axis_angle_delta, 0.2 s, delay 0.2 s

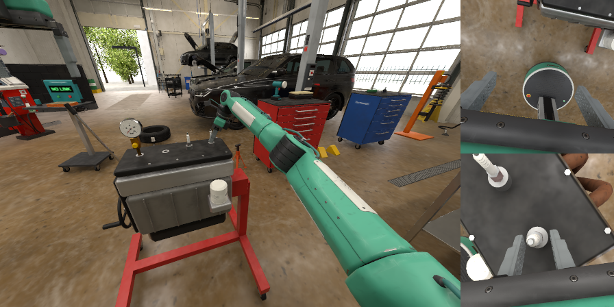R 848 -171 41, 17 40 -90, 91 -41 -1, 35. L 614 236 336, 0 0 -100, 0 -100 0, 110. Camera 142 -28 336, 84 -28 -47, -32 -95 0

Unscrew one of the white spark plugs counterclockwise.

right position: -0.3 -0.1 0.2; rotation: -0.01 0.00 -1.00 20.1; gripper: 3.7
left position: 0.0 0.0 0.0; rotation: 0.93 0.38 0.02 0.1
